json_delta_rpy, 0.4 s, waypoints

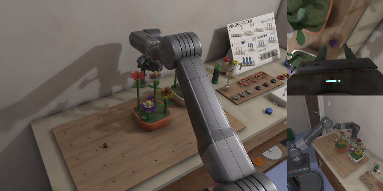R 761 89 127, -7 6 -100, 63 78 0, 55. Base. Camera -200 301 794, 78 -15 -60, -19 -98 0

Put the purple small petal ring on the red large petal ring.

{"arm": {"position": {"x": 1.8, "y": -17.7, "z": -83.5}, "rotation": {"roll": 0.0, "pitch": 0.6, "yaw": -13.3}}, "base": {"forward": -0.2, "left": 0.0, "turn_left": 0.0}}
